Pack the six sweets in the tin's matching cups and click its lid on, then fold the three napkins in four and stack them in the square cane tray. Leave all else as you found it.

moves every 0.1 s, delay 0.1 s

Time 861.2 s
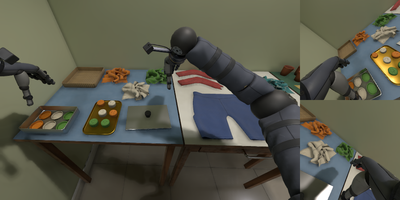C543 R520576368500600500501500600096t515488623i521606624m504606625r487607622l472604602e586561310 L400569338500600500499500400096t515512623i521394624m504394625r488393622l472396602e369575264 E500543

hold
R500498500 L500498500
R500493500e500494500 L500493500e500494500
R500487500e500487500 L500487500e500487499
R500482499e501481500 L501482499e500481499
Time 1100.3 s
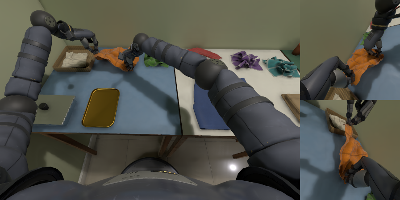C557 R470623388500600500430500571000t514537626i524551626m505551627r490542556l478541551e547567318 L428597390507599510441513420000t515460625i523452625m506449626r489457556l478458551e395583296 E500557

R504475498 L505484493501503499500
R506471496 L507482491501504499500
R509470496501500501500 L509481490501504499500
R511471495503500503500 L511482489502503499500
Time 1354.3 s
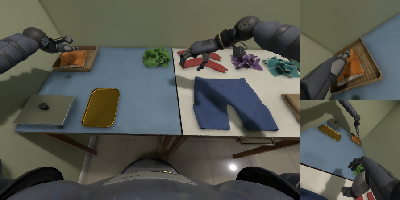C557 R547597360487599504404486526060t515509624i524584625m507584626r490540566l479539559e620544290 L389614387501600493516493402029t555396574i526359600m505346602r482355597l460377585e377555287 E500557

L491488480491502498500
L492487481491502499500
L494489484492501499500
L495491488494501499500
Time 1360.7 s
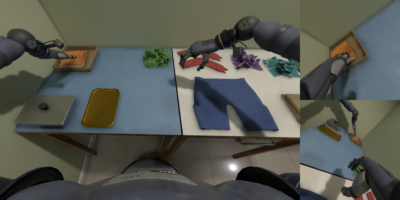C557 R547597360487599504404486526060t515509624i524584625m507584626r490540566l479539559e620544290 L392610370502599483508483402029t555396574i527358599m504347602r482356597l460377585e370553277 E500557

L521478502501510500500e502491505
L522480501501511500500
L523479501501511500500
L522480501501510500500
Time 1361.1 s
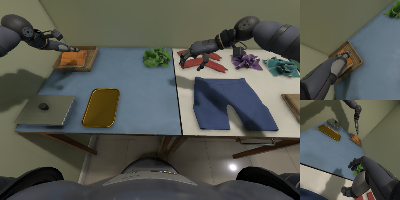C557 R547597360487599504404486526060t515509624i524584625m507584626r490540566l479539559e620544290 L401600370499599485492485401029t555396574i527358599m504347602r482356597l460377585e371550279 E500557

L520483501501509500500
L515487501500507500500
L510491501500504499500
L506494501500502499500
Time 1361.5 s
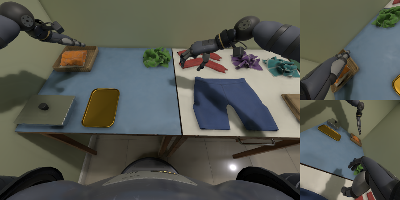C557 R547597360487599504404486526060t515509624i524584625m507584626r490540566l479539559e620544290 L409593371497599486480486403029t555396574i527358599m504347602r482356597l460377585e372548282 E500557

L502497500500501500500
hold
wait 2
Lt504502501i500499499
Lt519518512i499508508m501507507r501508508l500502502
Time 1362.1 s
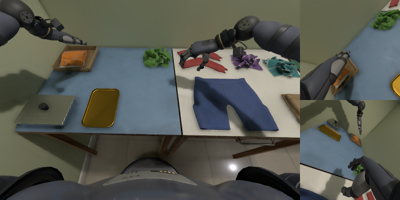C557 R547597360487599504404486526060t515509624i524584625m507584626r490540566l479539559e620544290 L409592371497599486479486403029t556397574i527358599m504347602r482356597l460377585e373548282 E500557

Lt522547530i499518516m501517515r503548523l502517513
Lt500576545i498528521m502533520r506591505l511560515
Lt457591540i498528517m501535516r507591466l517579486
Lt445572523m501526509r505556447l514563462
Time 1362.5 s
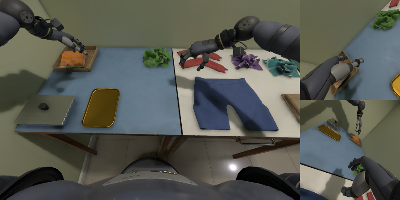C557 R547597360487599504404486526060t515509624i524584625m507584626r490540566l479539559e620544290 L409592371497599486479486403071t564467619i525384620m506378622r488444605l468436601e373548282 E500557

Lt458543505i499510505m500516503l511526460
Lt477520497l505503481
Lm500504500l502500494
Lt493504499r500500499
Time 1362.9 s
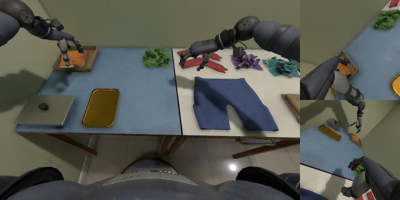C557 R547597360487599504404486526060t515509624i524584625m507584626r490540566l479539559e620544290 L409592371497599486479486403096t518511624i524394624m506393625r490460567l478461561e373548282 E500557

R499500501 L503500500501501500500t497490501i500512501m500509500
R499501502500501501500 L506500501502501500500t498488501i500516501m500512500
R497502504501503502500 L512499502503501499500t500486501m500512500
R495502507502505502500 L521499503505502498500i500511500m500512500
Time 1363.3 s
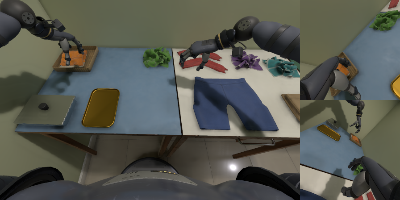C557 R546598361485599504405485528060t515509624i524584625m507584626r490540566l479539559e620545290 L412592372498599489478489403080t515502624i524409625m506405625r490460566l479461560e373548282 E500557

R493503510503506503500 L528498505507503498500t500495500i500506500m500511500
R492504512503507504500 L532498506508504498500i500505500m500505500
R491504513503508505500 L535498506508504497500t499499498m500504500e505500508
R491504514504509505500 L535498506509504497500t500502500i500502500
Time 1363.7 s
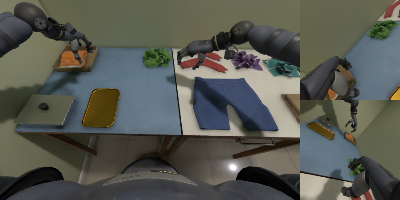C557 R543599367480598510410478537060t515509624i524584625m507584626r490540566l479539559e619546291 L426591375501600500472500404066t515496624i524415625m506414625r490460566l479461560e374549285 E500557

R491504513504508504500 L535498506509504497500t500491500i500506500m500508499r500500498l500499498
R491504513503508504500 L535498506509504497500t500496500i501500500m500501500r501500500l500500499
R491505513503508504500e496501505 L535498507509504497500i500498500r500500501
R491505513504508505500e496498504 L535500507508504497500t500500499i500497500r500500501l500500501
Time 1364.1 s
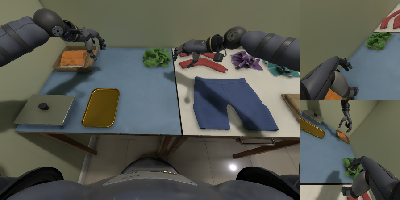C557 R538601373476595518417470547060t515509624i524584625m507584626r490540566l479539559e617548293 L442590378506599514467515407059t515491625i524417625m506417625r491460566l479461559e378551289 E500557

R491504513504508505500e495500506 L535502507508503497500
R491504513503508504500 L534504507508503497500t500499500
R491505513503508504500 L533506509509503497500
R490504513504508504500 L532509510508503496500
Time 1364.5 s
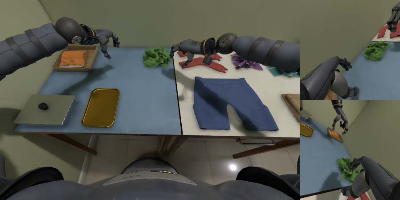C557 R534603380472592526425462555060t515509624i524584625m507584626r490540566l479539559e615547296 L458592382511596526463528411060t515491624i524416625m506416625r490460566l478461560e383555295 E500557

R491505513504508504500 L532511510507503496500e515513513
R490504513504508505500 L531513511507502497500e516513513
R490505513503509505500 L531514511508502497500
R490505513503508504500 L531514511507502496500
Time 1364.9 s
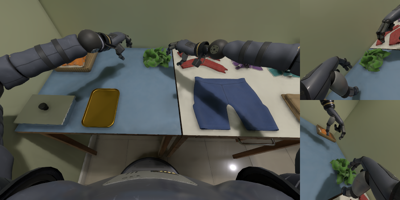C557 R529605386470589534436454562060t515509624i524584625m507584626r490540566l479539559e609542301 L472597387517592536461539417059t515490624i524416625m506416625r490460566l478461560e390562301 E500557

R491504513504508504500 L530514511507502496500
R492504513504508504500 L530514511508502497500
R492504514503508504500e479493513 L531514511507502497500
R491505513503508504500e483501511 L531513511507502496500
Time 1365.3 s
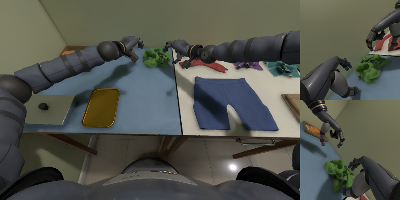C557 R526606392468585543447447566060t515509624i524584625m507584626r490540566l479539559e599536307 L486603393523587544461550423059t515490624i524416625m506416625r490460566l478461560e400572305 E500557

R492505512503508503500e486504509 L528513510507502497500
R493504510503507503500e490508507 L522511508506501498500
R494502506502504502500 L516507505504501498500
R497501503501502501500 L511504503
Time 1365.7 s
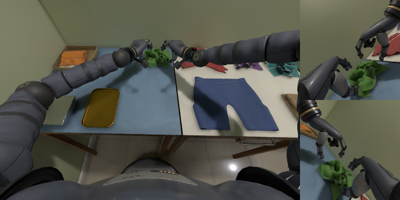C557 R522608397469582549456442569060t515509624i524584625m507584626r490540566l479539559e594538310 L497608397527582551461558428059t515490624i524416625m506416625r490460566l478461560e409581307 E500557

R498501502501502501500 L505502502501500499500
hold
R500500500500500500500 L500500500
hold
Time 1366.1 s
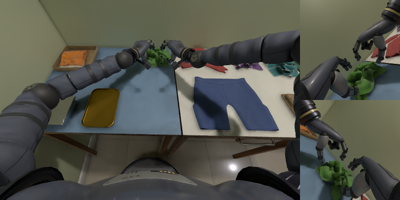C557 R522609397469581550457441569060t515509624i524584625m507584626r490540566l479539559e594538311 L498608397528581551462558428059t515490624i524416625m506416625r490460566l478461560e411582307 E500557

hold
hold
R500501500 L499501500
R499503500 L499503500
R499506501 L500506500
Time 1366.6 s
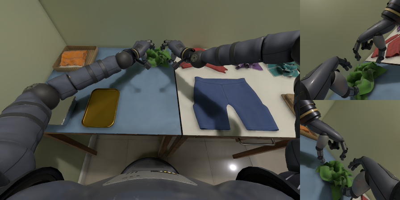C557 R522609397469581550457441569060t515509624i524584625m507584626r490540566l479539559e593539311 L498609397528581551462558428059t515490624i524416625m506416625r490460566l478461560e411582307 E500557

R499508502 L501509499
R499511501 L500512499
R499512501e501516501 L500513499
R499513502e502518500 L500513500
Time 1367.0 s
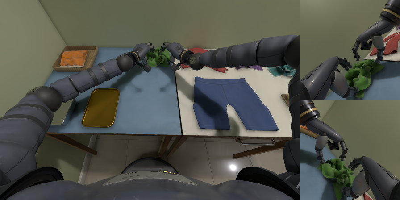C557 R521614398469581550457441569060t515509624i524584625m507584626r490540566l479539559e593544311 L498614397528581551462559429059t515490624i524416625m506416625r490460566l478461560e412585305 E500557

R500513502e501515500 L501513500
R500510501e500511501 L501510501
R499508500 L501507503
R499505500 L501505502
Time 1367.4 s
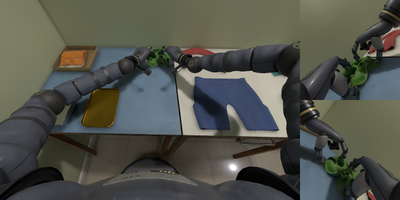C557 R521618399469581550457441569060t515509624i524584625m507584626r490540566l479539559e593549312 L498618398528581551462558428059t515490624i524416625m506416625r490460566l478461560e413588305 E500557

R500503500 L501502501
Rt500499500 L500502501t500501500
hold
Lt500502500
Rt499498500 L500502501
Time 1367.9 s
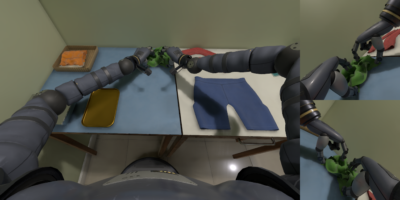C557 R521618399469581550457441569058t515511624i524584625m507584626r490540566l479539559e593549312 L499619398528581551462558428059t515490624i524416625m506416625r490460566l478461560e414588305 E500557

Rt499497501
R500502499 L499502500
R501502498 L498502498
R502503495499499500500t500496500 L495502495500501501500t500503500
R503503491499498499500t500495500 L493502491499502501500t500504500e488494497
R503502488499498499500t500493499 L491501489499502501500t500505500e486493496
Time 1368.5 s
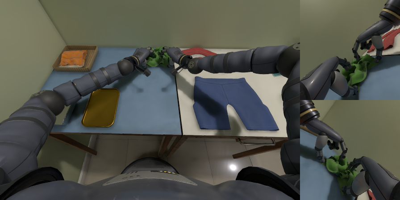C557 R522619397469581549456442569057t515513625i524584625m507584626r490540566l479539559e595549311 L497619396528582550460558429057t515488624i524416625m506416625r490460566l478461560e411587304 E500557

R504502487499499499500 L490501488499502501500t500506500e485495495
R504503486498499499500t500493499 L490502488499502500500
R503503486498498499500t500493500 L490502488498502500500t500506500
R503503487498498499500 L490502488498503501500
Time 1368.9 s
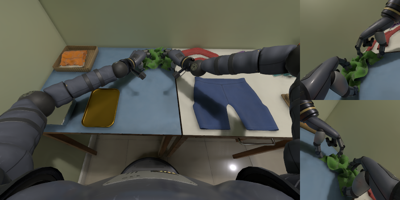C557 R523619391469583547454444569059t514511624i524584625m507584626r490540566l479539559e598546309 L493619390529583548458556429058t516489624i524416625m506416625r490460566l478461560e404585302 E500557

R503503487498498499500t501493500 L490502488498503502500t499507500
R502503486498497499500 L490502489498503502500
R502503486498497499500t501492500 L490503489498503501500
R502503486497498499500 L490503488498503501500t499507500
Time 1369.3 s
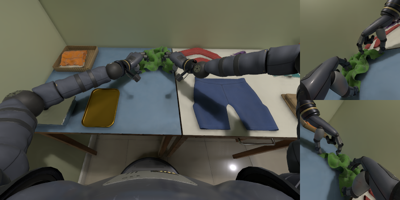C557 R524619385469584544451446568059t515510624i524584625m507584626r490540566l479539559e601544307 L489619385530584545453554430058t515489624i524416625m506416625r490460566l478461560e398582300 E500557

R502503486497498498500 L490503487498503502500
R501504486498498498500t501493500 L490503488498502501500
R501504487498498499500 L491503489498502501500t499508499
R502504490 L493503491498502501500
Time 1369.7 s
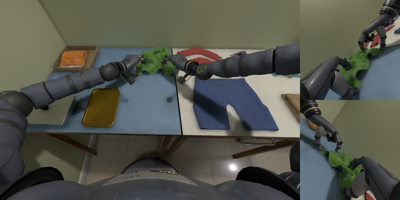C557 R525619380470586541448449569060t514509624i524584625m507584626r490540566l479539559e603541306 L485619380530586541450551430059t515490624i524416625m506416625r490460566l478461560e393579297 E500557

R502504493499499500500t502493500 L495503494
Lt499508500
hold
hold
R499504496499499499500 L498503498500501501500
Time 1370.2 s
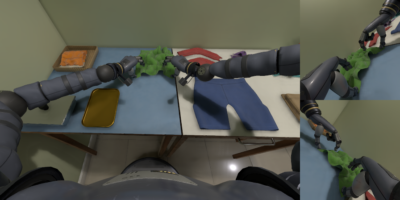C557 R525619378469586540447450568060t515510624i524584625m507584626r490540566l479539559e603541305 L483619378530586540449550430060t515491624i524416625m506416625r490460566l478461560e391578296 E500557

R499504493 L496503496499502501500t500507500
R499504489498498499500 L493503492498502502500
R498504485497497498500 L490504488498502502500
R498504482496497498500 L490504485498503502500
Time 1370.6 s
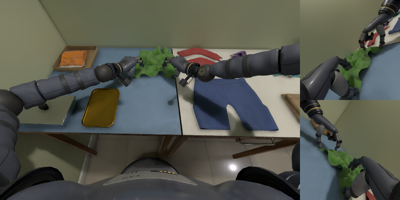C557 R525619375470588538445452568060t515510624i524584625m507584626r490540566l479539559e604538305 L481619375529588538447548430060t515491624i524416625m506416625r490460566l478461560e388574295 E500557

R498504482497497498500 L490504485497504502500
R498504483497497498500 L491504485497503502500t500508500
R498504483497498498500 L492504485497503502500
R498504482497498498500 L493504484497503502500e491487495
